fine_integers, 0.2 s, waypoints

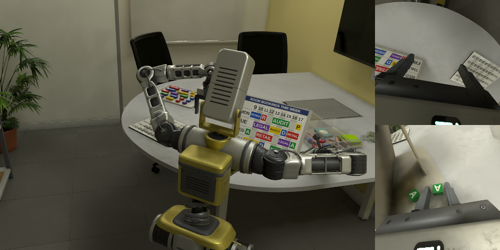R 526 -229 22, 32 83 -45, 93 -36 0, 35. L 304 155 241, 0 0 -100, 0 100 0, 110. Base. Camera -1056 -411 896, 81 40 -44, 46 -89 4
52631,-22925,2212,-18678,-12745,-11503,3525,30448,15533,24069,-23,31415,-7,11000,0,0,0

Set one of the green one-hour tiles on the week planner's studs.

52712,-22833,2195,-18678,-12741,-11515,3525,30447,15535,24069,-24,31417,-11,11000,4,4,5
